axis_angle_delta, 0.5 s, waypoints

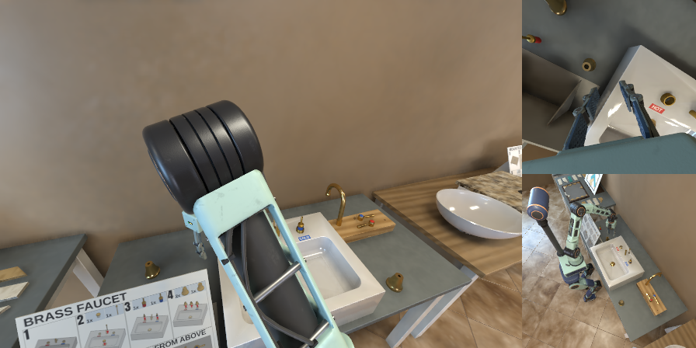R 482 160 211, -1 0 -100, 69 -72 -1, 48. Base. Camera 7 110 764, 83 -24 -51, -28 -96 0

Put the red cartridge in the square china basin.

position: -1.7 18.5 -5.6; rotation: 0.02 0.00 1.00 27.1
base: 0.0 0.0 0.0
